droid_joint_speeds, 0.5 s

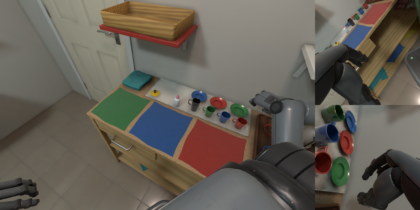R joints -26 11 55 129 42 -64 -58, 264 -656 130, 15 -62 -77, 99 10 11, 15, tips 17 24 123, 25 67 124, 6 44 73, -13 40 66. L joints -21 53 27 126 -82 95 117, 312 280 183, 1 0 -100, -17 99 0, 96, tips 17 13 122, 29 -106 123, 6 -107 125, -18 -107 121. Torso joints 612. Base. Head -28 48. Camera 120 -37 605, 59 -31 -74, -47 -88 0

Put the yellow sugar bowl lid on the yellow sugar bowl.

[0.32, 0.10, -0.51, -0.04, -0.71, -0.11, 0.50, 0.80, 0.000, -0.006, 0.001, 0.001, 0.008, 0.001, 0.000, -0.002, 0.003, 0.000, 0.000, 0.002, 0.00, 0.00, 0.00, 0.00, 0.00, 0.00, 0.00, 0.00, 0.000, 0.000, 0.000, 0.000, 0.000, 0.000, 0.000, 0.000, 0.000, 0.000, 0.000, 0.000, -0.002, 0.000, 0.000, 0.000, 0.00, 0.00]
